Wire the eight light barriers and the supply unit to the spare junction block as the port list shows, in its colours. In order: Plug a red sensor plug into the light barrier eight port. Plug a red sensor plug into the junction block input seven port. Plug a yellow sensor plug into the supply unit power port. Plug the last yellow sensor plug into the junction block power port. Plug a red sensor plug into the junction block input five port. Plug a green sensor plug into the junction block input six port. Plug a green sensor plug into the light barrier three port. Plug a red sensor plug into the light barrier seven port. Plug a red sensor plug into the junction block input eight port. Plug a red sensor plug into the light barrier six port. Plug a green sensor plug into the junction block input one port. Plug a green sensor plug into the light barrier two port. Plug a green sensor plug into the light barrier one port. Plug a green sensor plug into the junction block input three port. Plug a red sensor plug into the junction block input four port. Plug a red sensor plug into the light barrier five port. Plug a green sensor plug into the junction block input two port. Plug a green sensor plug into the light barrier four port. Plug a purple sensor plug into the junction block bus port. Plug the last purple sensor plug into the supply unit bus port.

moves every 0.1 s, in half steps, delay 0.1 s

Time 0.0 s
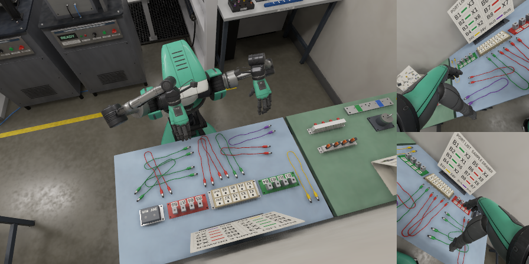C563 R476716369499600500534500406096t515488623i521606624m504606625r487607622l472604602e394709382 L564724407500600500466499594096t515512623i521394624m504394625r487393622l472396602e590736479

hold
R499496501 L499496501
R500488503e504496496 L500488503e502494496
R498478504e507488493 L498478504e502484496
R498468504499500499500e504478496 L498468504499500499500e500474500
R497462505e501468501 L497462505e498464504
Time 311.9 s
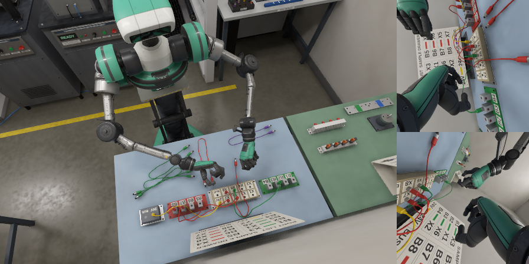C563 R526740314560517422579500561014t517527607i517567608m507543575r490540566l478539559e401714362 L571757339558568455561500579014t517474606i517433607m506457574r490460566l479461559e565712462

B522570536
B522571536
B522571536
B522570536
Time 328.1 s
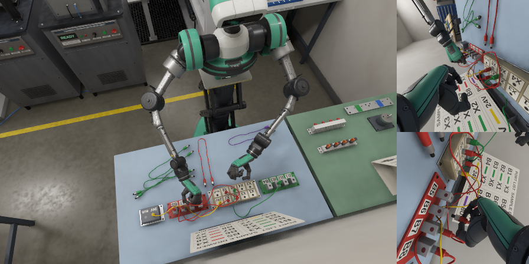C563 R482771289476547415596500473003t519533606i519558608m507545562r490543556l478542551e435717406 L540752315499550413600500499014t517474606i517433607m506457574r490460566l479461559e615714421

R497498503
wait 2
R500500500
hold
R500500497499500499500
R500504494499500496500
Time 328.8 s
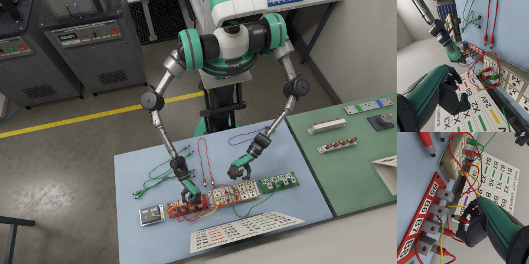C563 R481771290476547415596500473003t519533606i519558608m507545562r490543556l478542551e435717407 L541752315499550413600500499014t517474606i517433607m506457574r490460566l479461559e615714421

R500508494497500494500
R502508496497500494500
R500508500499500496500
R501504501
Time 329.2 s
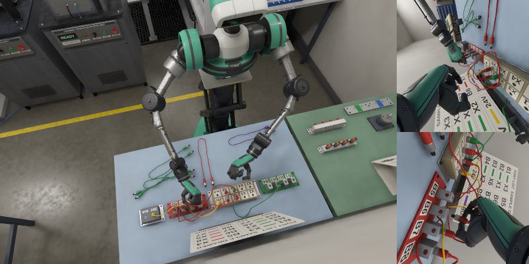C563 R481773288478547415596496473003t519533606i519558608m507545562r490543556l478542551e436718406 L541752315499550413600500499014t517474606i517433607m506457574r490460566l479461559e615714421

hold
hold
hold
R503502500500500503500
R504506499501500504500
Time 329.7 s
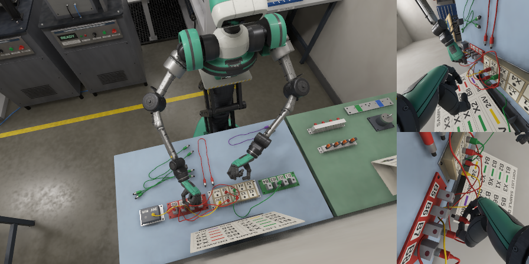C563 R482773289478547414596496473003t519533606i519558608m507545562r490543556l478542551e437719407 L540752315499550413600500499014t517474606i517433607m506457574r490460566l479461559e615714421

R504508499503500506500
R503508497503500506500
R501508499
R500508500
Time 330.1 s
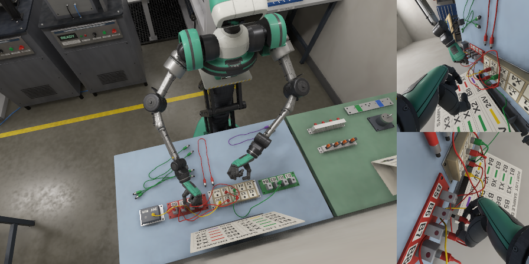C563 R482775288476547415596500473003t519533606i519558608m507545562r490543556l478542551e438718405 L541752315500550413600500499014t517474606i517433607m506457574r490460566l479461559e615714421

R499508501
R500506503
R501506504
R501504504i501494496
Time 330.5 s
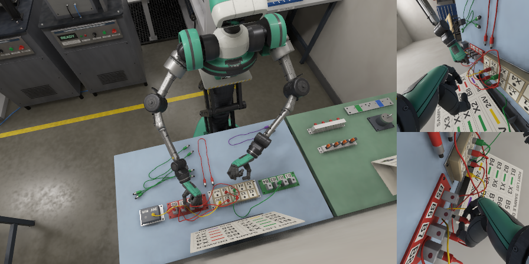C563 R482776289477547415596500473003t519534606i518558608m507545562r490543556l478542551e438719406 L541752315499550413600500499014t517474606i517433607m506457574r490460566l479461559e615714421

R501504504t501506497i501492495
R500506506t501507496i502491495
R501508504t501509496i502490495
R500512503t500511494i502488494
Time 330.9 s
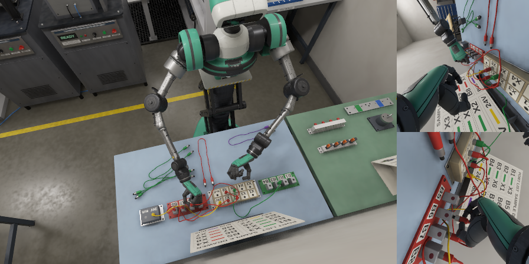C563 R482777289477547415596500473003t518534606i519558607m507545562r490543556l478542551e438720406 L541752315499550413600500499014t517474606i517433607m506457574r490460566l479461559e615714421

Rt501513494i503487494
R499510501
Ri503487493
R497508503
